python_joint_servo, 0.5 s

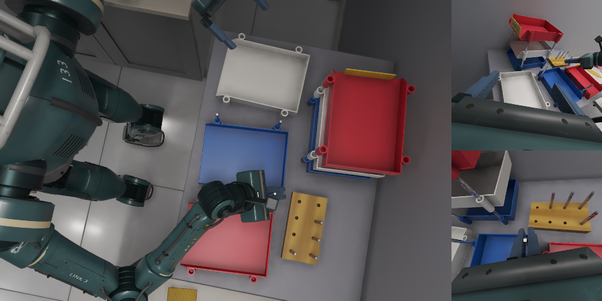R joints 49 25 -52 104 27 -78 -140, 575 -69 105, 68 21 -70, 29 -96 0, 7. L joints -1 34 27 138 -114 77 -6, 425 285 208, 80 -43 -42, -46 -89 5, 110. Torso joints 449. Base. Camera 453 -116 1100, -2 12 -99, 98 19 0
right.servo_j([0.857, 0.436, -0.904, 1.816, 0.464, -1.353, -2.450])
right.gripper.move(0.007)
left.servo_j([-0.022, 0.598, 0.473, 2.407, -1.992, 1.336, -0.100])
left.gripper.move(0.110)
torso.move(0.449)
base.move(0.000, 0.000, 0.000)

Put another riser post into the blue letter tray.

right.servo_j([0.819, 0.441, -0.928, 1.784, 0.435, -1.289, -2.448])
right.gripper.move(0.000)
left.servo_j([-0.019, 0.598, 0.469, 2.403, -1.994, 1.335, -0.100])
